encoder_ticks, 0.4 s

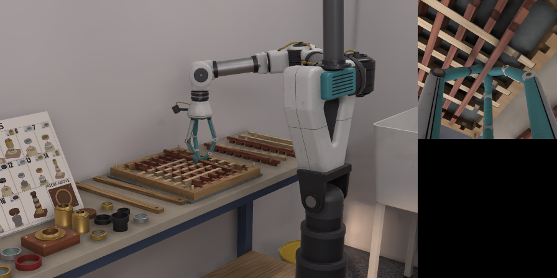R joints 93 39 -96 87 -87 83 -43, 563 -120 38, -3 4 -100, 2 -100 -5, 7, tips 0 -15 199, 4 5 198, -6 5 197. Torso joints 310. Base. Camera -865 1458 689, 64 -72 -26, -75 -66 0
3108,2486,952,3039,1054,2988,1557,7,0,-15,199,4,5,198,-6,5,197,310,0,0,2048

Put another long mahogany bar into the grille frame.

3107,2486,952,3037,1054,2988,1556,11,0,-18,199,7,7,198,-8,6,198,309,0,0,2048
